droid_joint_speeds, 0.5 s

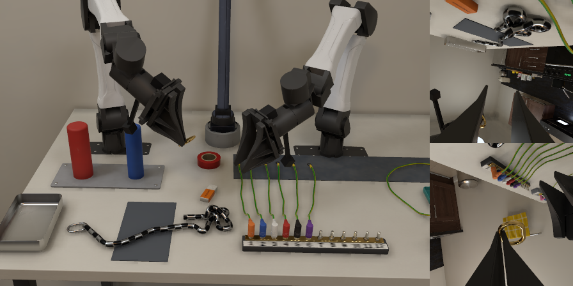R joints 21 -9 111 29 55 -25, 377 -87 200, 37 76 -53, -89 45 2, 4. L joints 33 -17 145 -14 65 -11, 330 46 116, 45 -81 -38, 87 49 0, 32. Camera 1322 -1 710, -88 -1 -48, -2 100 1

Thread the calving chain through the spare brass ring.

[-0.41, 0.00, -0.06, 0.30, -0.29, -0.38, 1.00, 0.04, 0.16, -0.60, 1.02, 0.32, -0.11, 0.57]
